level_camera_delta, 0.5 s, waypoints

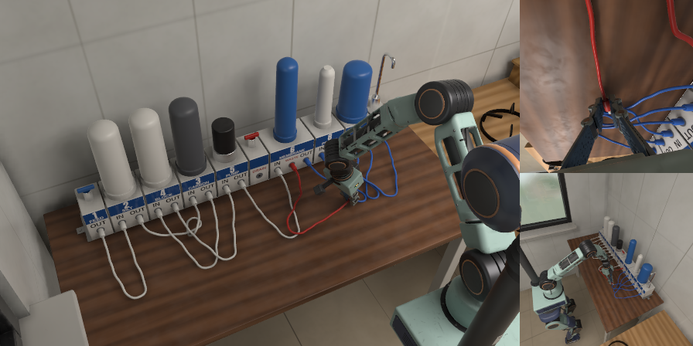R 268 1260 1053, 26 93 25, -69 0 73, 14. Base. Camera 1298, -1 74 68, 100 1 0

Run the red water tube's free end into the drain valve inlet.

R440414501499458501486
